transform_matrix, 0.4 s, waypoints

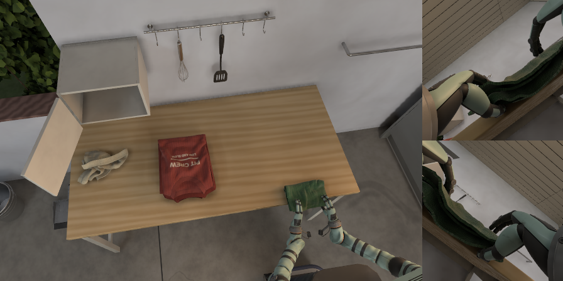R 505 -71 808, 95 20 -24, 24 0 97, 48, tips 13 8 105, 18 68 106, 3 69 105. L 504 67 808, 95 -19 -24, -24 0 -97, 38, tips 13 -16 104, 18 -65 106, 3 -69 105. Base. Camera 154 579 2335, 46 -7 -89, -14 -99 0
right matrix: -0.197 0.244 0.950 0.505 0.979 0.000 0.203 -0.071 0.050 0.970 -0.239 0.808; gripper: 0.048; thumb: 0.013 0.008 0.105; index: 0.018 0.068 0.106; middle: 0.003 0.069 0.105
left matrix: -0.187 -0.244 0.952 0.504 -0.981 0.001 -0.193 0.067 0.047 -0.970 -0.240 0.808; gripper: 0.038; thumb: 0.013 -0.016 0.104; index: 0.018 -0.065 0.106; middle: 0.003 -0.069 0.105
base: 0.000 0.000 0.000

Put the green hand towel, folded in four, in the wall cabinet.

right matrix: -0.197 0.244 0.950 0.505 0.979 -0.001 0.203 -0.070 0.051 0.970 -0.239 0.811; gripper: 0.035; thumb: 0.013 0.015 0.105; index: 0.018 0.061 0.106; middle: 0.003 0.060 0.105
left matrix: -0.187 -0.244 0.952 0.504 -0.981 0.000 -0.193 0.067 0.047 -0.970 -0.240 0.810; gripper: 0.032; thumb: 0.013 -0.018 0.104; index: 0.018 -0.064 0.105; middle: 0.003 -0.065 0.105
